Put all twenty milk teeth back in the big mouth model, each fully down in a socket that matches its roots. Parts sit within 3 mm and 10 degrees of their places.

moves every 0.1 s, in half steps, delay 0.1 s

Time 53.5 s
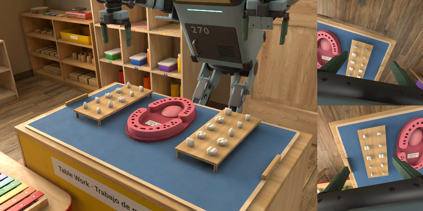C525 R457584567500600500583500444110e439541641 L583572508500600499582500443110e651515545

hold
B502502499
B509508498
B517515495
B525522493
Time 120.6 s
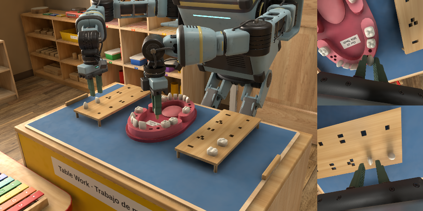C525 R434629544500600499440500420027e436558620 L494623486500600500529500404018e571566493

R502528500 L500544500
R502526500 L500540500
R500520500 L500534500e500510502
R498516500 L500526500
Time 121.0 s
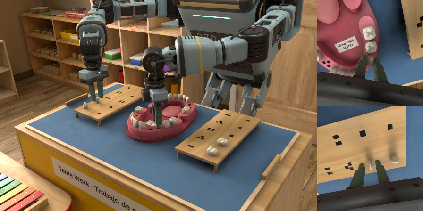C525 R434634544500600499439499421027e437560619 L494632486501600500529500404018e570570494

R500512500500500500480 L500518500500500500510
L500510500500500500509
R500502500 L500504500
hold
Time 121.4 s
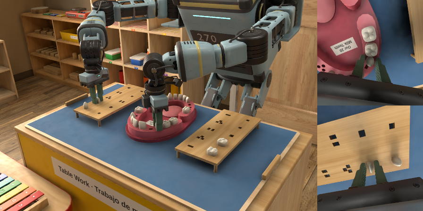C525 R434637544499600500439499421013e437561619 L494635486501600500529500404027e570572494

R500500500
R500488500 L500488500
R500474500 L500472500
R500460500e500474500 L500458500
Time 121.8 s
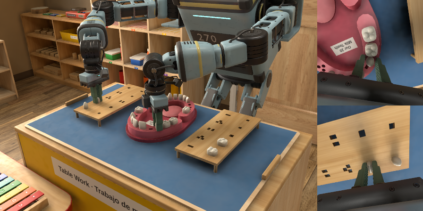C525 R434635544500600499439499421012e436560620 L494634486501600500529500404027e571570493

R502452500 L500454500500500500511
R508450492500496500500 L506462494500504500500
R517454479502494498500 L514474486500510500500
R539464457502488498500 L529484471500518500500
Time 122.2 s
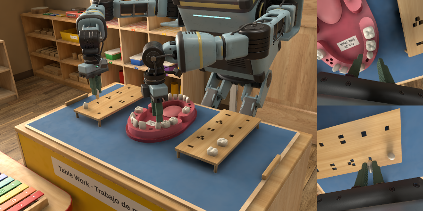C525 R435625543500600500441499420012e437554618 L495625485501600500527500404038e572566492

R558476436500480500500 L543492457500528500500
R571484421500474502500 L552498448500536500500
R577490417500472500500 L554498446500538500500e549492474
R579494415500472500500 L556498444500540500500
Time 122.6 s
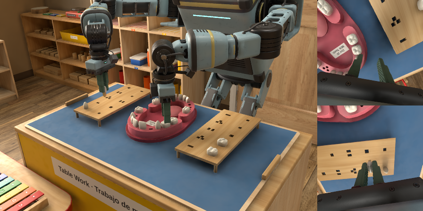C525 R449619529500600500454500411012e443554603 L505623476501600500504500400038e582565487

R579496415498472500500e551498414 L556500444500540500500
R577496415498474500500 L556500444500538500500
R577498415500474500500 L558500442500538500500
R577502415500472500500 L556504444500540500500
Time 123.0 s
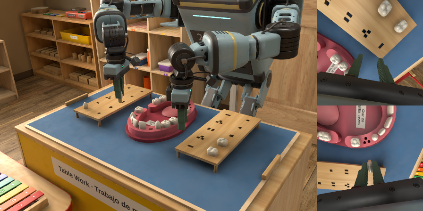C525 R466618510500600500474500404012e456554584 L517623463500600499475500403038e593565482

R579504415498472500500 L556506444500540500500
R575506419498474500500 L554510446500538500500
R567510426500476500500 L548512450500534500500e528498493
R550510444500482502500 L537512463500526500500
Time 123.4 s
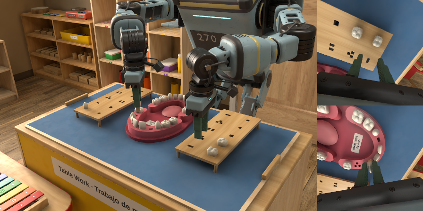C525 R483620492500600500494500400012e478559567 L530625451500600500448500415038e601566481

R533510465498488502500 L525512475500518500500
R515506481498494500500 L512510490
L502502496500502500500
L500500500
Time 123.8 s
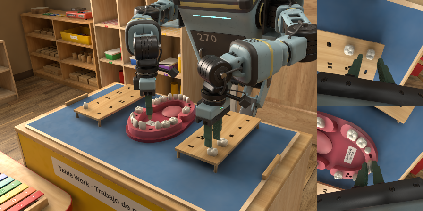C525 R490621485500600500502500400012e487561562 L534627446500600500438500421038e603566480

hold
hold
hold
R498518500 L500510500498502500500
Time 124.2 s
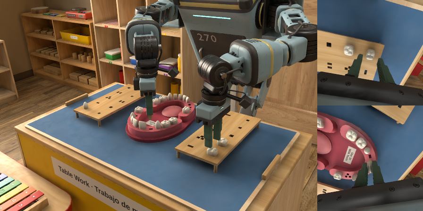C525 R490621485500600500502500400012e487561562 L534627446500600500438500421038e603566480

R500536500 L500520500
R500546500 L500528500
R500544500 L498528498
R500542500 L500524500
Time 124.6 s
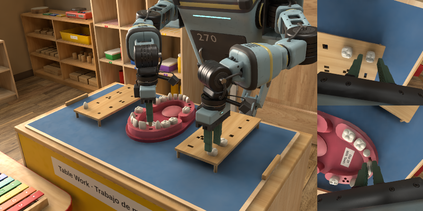C525 R489630485500600500502500400012e489566562 L534632446500600499438500422038e603569480

R500532500 L500518500
R500526500 L500516500
R500516500500500500510 L500510500500500500477
R500508500500500500509 L500504500
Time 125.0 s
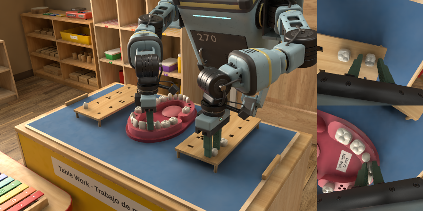C525 R490636485500600500502500400016e490569562 L534636446500600499438499422038e603571481

hold
hold
R500498500 L500498500
R500486500 L500486500
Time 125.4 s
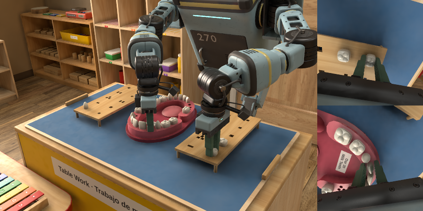C525 R490636485500600500502500400022e490569562 L534636446500600499438500422023e603571481

R500470500 L500470500500500500491
R500456500 L500458500
R498452502500500500511 L500452502
R488464508500502500500 L498452514500506500500e510472498
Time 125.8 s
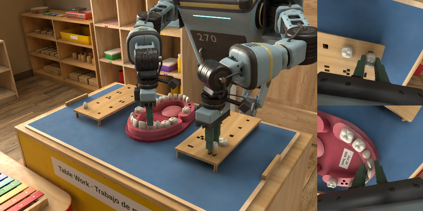C525 R489628485500600500502500400026e488564562 L534627446500600499438499422022e604567480

R473476519500508500500 L495456530500514500500
R449486538500516500500 L490466558500526500500
R428494553500522500500 L487476585502538500500
R414498561500526500500 L487486598502544498500
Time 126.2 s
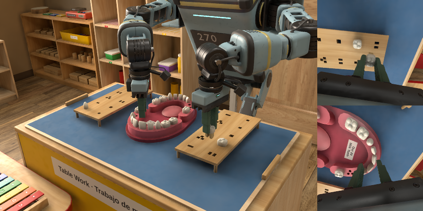C525 R479624493499600500491500400033e473561570 L532620459500600499424499435022e607563480

R410498565500526500500 L486490605502546500500
R408498569500528498500e424484567 L486494609502546500500e498492498
R408500569500528498500 L486496609500546500500
R410500567500526500500 L486498607500548500500
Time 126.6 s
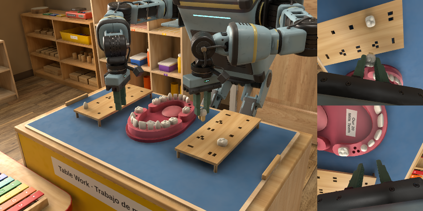C525 R459624507500600499470499404033e455558584 L529618482500600499406499466022e607562480

R408500567502528500500 L486500609502548500500
R408502565502528500500 L486502607502546498500
R408506567500528500500 L486504607502548498500e452498510
R414510563500526500500 L485506601502544500500
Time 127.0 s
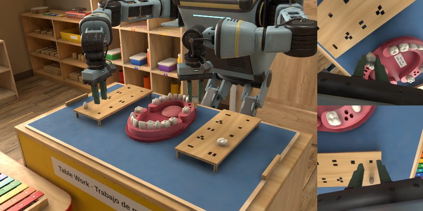C525 R438625522500600500451500413033e445558599 L526618506500600499400500502022e599562481

R420514559500524500500 L487508592500540500500
R443514542500516500500 L490512566500530500500
R465512525500510500500 L493510540502518500500
R486508508 L499506518502508500500
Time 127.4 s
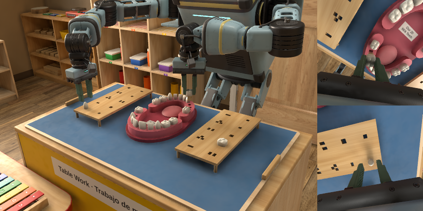C525 R425627532500600499440500420033e441559607 L524621521500600499403500525022e591564483

R496502502
hold
hold
R502510500500502500500 L500516498498498502500
R502522500 L500534498
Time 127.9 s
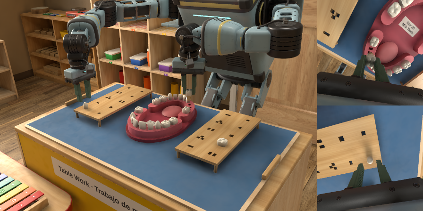C525 R424628532500600499439500421033e441560607 L524621522500600499403500526022e591565483

R502528500 L500544500498500502500
R500526500 L498544500
R500524500 L500540500
R500522500 L500534500e502512500
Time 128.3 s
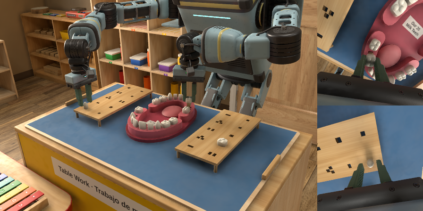C525 R425634532500600499439500421033e441563606 L524631522499600498403499526022e591570484

R498514500 L500524500
R498510500500500500477 L500516500500500500510
L500508500
hold
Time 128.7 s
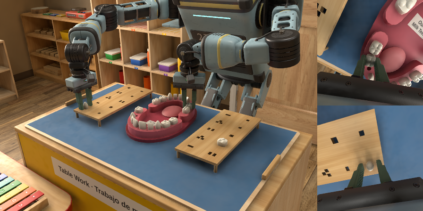C525 R425637532500600500439500421022e441564606 L524635522499600498403499526033e591571484

L500500500
R502498500 L500498500
R500486500500500500492 L500484500
R500470500 L500468500
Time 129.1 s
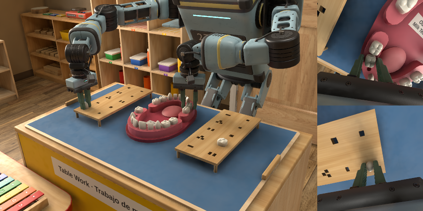C525 R425636532500600500439500421017e441563606 L524634522499600498403499526033e591571484

R500458500 L500458500
R502452500e498472502 L500456498500498500508
R516452499500504500500e498466504 L504464490500494500500
R536454499502510500500 L507476478500488500500
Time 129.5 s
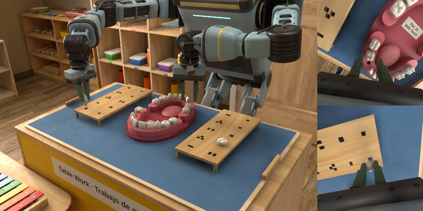C525 R426626532500600499438500422017e441558607 L524625521499600498403499524041e591566483

R568466498502516500500 L513486458500478500500
R596476497500524500500 L520492439500468500500
R614486496500528500500 L524496429500462500500
R622490496500530498500 L523500423500460500500e552494488
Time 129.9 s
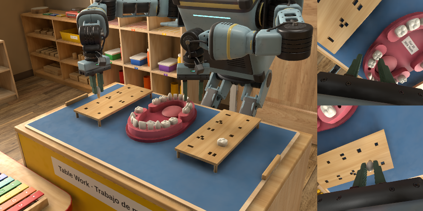C525 R445620532499600500426499433017e441553608 L528623509499600498400499502041e600565481

R626494496500530498500 L523500421500460500500e550494490
R624496496500532500500 L523500423500460500500e542498495
R624496496500532500500 L523500423500458500500e538500497
R624498496500532498500 L525502421500458500500e536498497
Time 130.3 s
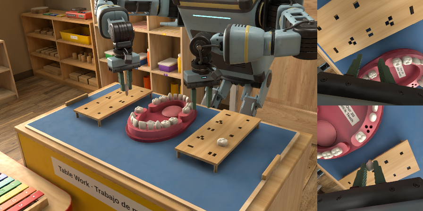C525 R473618531499600500412499452017e444550601 L533623491499600498405499470041e610564479

R624500496500532498500 L525502421500458500500
R624500496500532498500e538488443 L525500421500458500500
R624500496500530500500 L523502423502460500500
R624504496500530500500 L523506425500460500500
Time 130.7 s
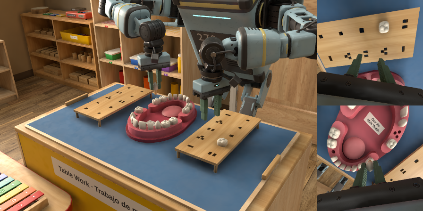C525 R501619530500600500403500474017e453547589 L539623474500600499419499442041e616565479

R616508496500530500500 L523510427500462500500
R604510496500528498500 L520512433500466500500
R578510497500520498500 L514514451500474500500
R548510498500512498500 L509512472500484500500
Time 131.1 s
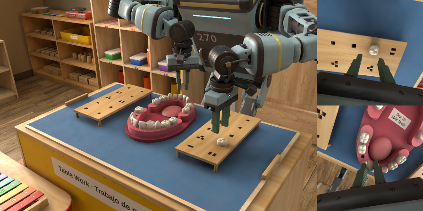C525 R523621530500600500400500494017e464548577 L543626460500600500436500423041e618566479

R520506499 L504508488500492500500
R504502500500502500500
L500500500
hold
R500502500 L500500500
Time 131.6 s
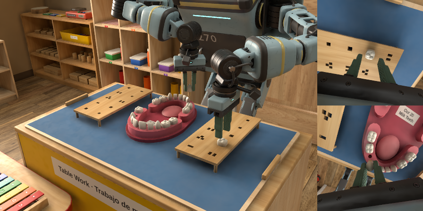C525 R526621530500600500400500496017e466549576 L544627458500600500439500421041e618567479

R500518500 L500510500
R500534502e500512498 L500520500498502500500
R500542500e502516496 L500526500
R500544500 L500526500
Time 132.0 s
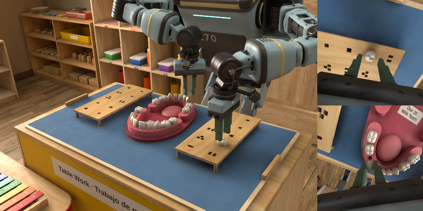C525 R526627530500600500400500496017e466551575 L544630458500600499438499421041e618568479

R500542500 L500526500
R500532500 L500520500e496502500
R500524500 L500514502
R498516500500500498510 L500508500500500500477
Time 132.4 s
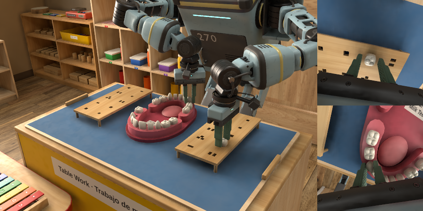C525 R526635530500600500400500496017e467555574 L544635458500600499438499421041e618569479

R498508500 L500506500
hold
hold
R500498500 L500498500
R500484500 L500486500
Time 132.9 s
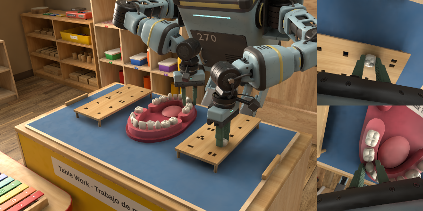C525 R526636530501600500400501496027e466556574 L544636458500600499438499421026e617570480

R500468500 L500470500
R500458500 L500458500
R498452502500498500512 L498452502
R488448506500494500500 L486452508500506500500
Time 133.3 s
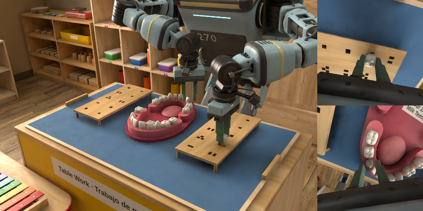C525 R525629530501600500400501496027e465552575 L544629458500600499438499421026e618566479

R471448515500490502500 L471456521500514500500
R439452530500482500500 L445466542500526498500e452482500
R413458543500472500500e436474572 L422476557500538498500e434484504
R398466550500466500500e431478586 L404484569500546500500e416492509
